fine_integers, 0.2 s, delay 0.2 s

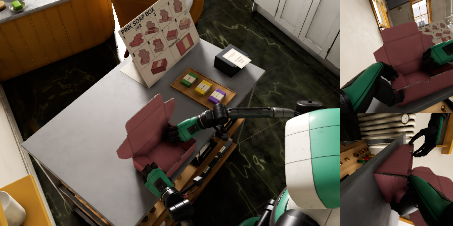R 604 -111 776, 75 -3 -67, 5 100 1, 23, tips 14 29 124, 21 67 125, 4 66 125, -13 63 122, -27 65 110. L 528 80 814, 37 -44 -82, -91 2 -42, 43, tips 15 -17 124, 21 -76 125, 4 -74 125, -12 -82 122, -28 -80 109. Base. Camera 172 475 1904, 36 -47 -81, -80 -60 -1
60391,-11055,77583,616,22976,-182,2255,1443,2908,12355,2054,6717,12526,383,6609,12462,-1252,6308,12155,-2707,6530,10962,52767,7965,81423,19762,-22310,9414,4327,1531,-1667,12388,2097,-7631,12525,406,-7357,12484,-1231,-8180,12161,-2780,-7960,10945,0,0,0

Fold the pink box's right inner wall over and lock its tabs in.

60611,-11012,77248,609,23023,-155,2467,1586,2724,12362,2055,6747,12470,380,6673,12460,-1253,6289,12156,-2715,6582,10962,52871,7724,79563,19602,-22071,8800,4308,1523,-1685,12379,2096,-7644,12525,297,-7344,12477,-1341,-6957,12262,-2772,-7960,10947,6,13,5
